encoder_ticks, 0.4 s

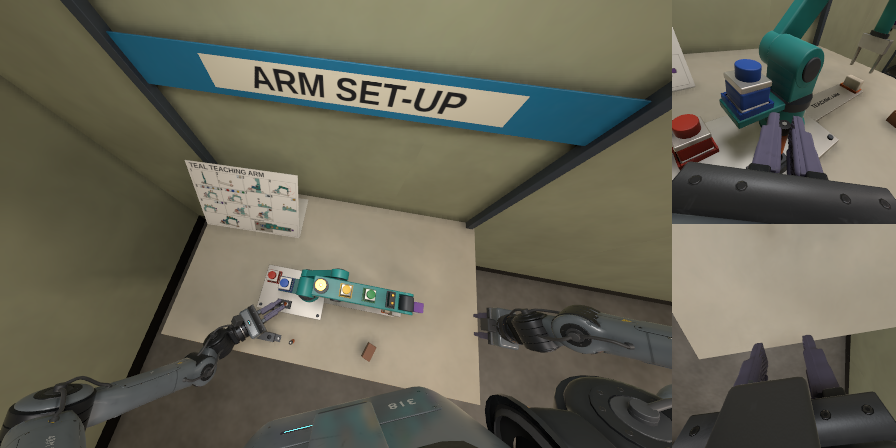R joints 34 102 -108 130 -20 -28 27, 90 -440 942, 0 0 -100, 93 -37 0, 42. L joints 28 52 -116 82 43 33 -133, 274 180 862, 39 -88 -26, -92 -40 0, 13. Torso joints 597. Base. Camera 215 -11 1704, 36 -7 -93, -19 -98 0
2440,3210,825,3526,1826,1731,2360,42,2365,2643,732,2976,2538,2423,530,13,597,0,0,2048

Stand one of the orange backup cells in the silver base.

2440,3211,825,3526,1825,1731,2360,42,2348,2620,743,2936,2541,2429,541,0,597,0,0,2048
